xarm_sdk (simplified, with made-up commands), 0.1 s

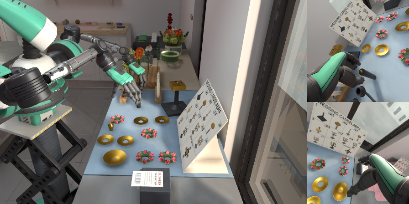R 427 48 293, 0 0 -100, 100 0 0, 96, tips 15 -12 123, 21 106 124, 4 106 125, -13 107 122, -28 104 102. L 298 477 151, 3 -1 -100, -96 26 -4, 37, tips 15 -21 125, 24 -73 125, 6 -73 125, -10 -40 66, -21 -39 60. Base. Camera 835 -762 743, -30 84 -46, 94 34 1
right.set_servo_cartesian([427.3, 48.4, 293.5, -180.0, 0.0, 90.0])
right.set_gripper_position(850)
right.move_thumb(14.9, -12.0, 123.1)
right.move_index(21.1, 105.6, 124.2)
right.move_middle(3.9, 106.3, 125.3)
right.move_ring(-12.6, 106.7, 121.6)
right.move_little(-28.2, 104.4, 102.2)
left.set_servo_cartesian([297.7, 476.9, 151.2, -177.9, -0.1, -105.3])
left.set_gripper_position(330)
left.move_thumb(15.1, -20.8, 124.7)
left.move_index(23.8, -73.2, 125.3)
left.move_middle(6.0, -73.0, 125.1)
left.move_ring(-9.6, -40.0, 66.2)
left.move_little(-21.2, -39.2, 59.5)
base.move(0.0, 0.0, 0.0)

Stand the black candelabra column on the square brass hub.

right.set_servo_cartesian([427.4, 48.5, 293.4, -180.0, 0.0, 90.0])
left.set_servo_cartesian([297.8, 477.1, 126.3, -177.9, -0.1, -105.3])
left.set_gripper_position(329)
left.move_thumb(15.2, -20.5, 124.7)
left.move_index(23.0, -73.2, 125.4)
left.move_middle(6.0, -72.8, 125.3)
left.move_ring(-9.6, -40.1, 66.6)
left.move_little(-20.6, -38.7, 59.5)
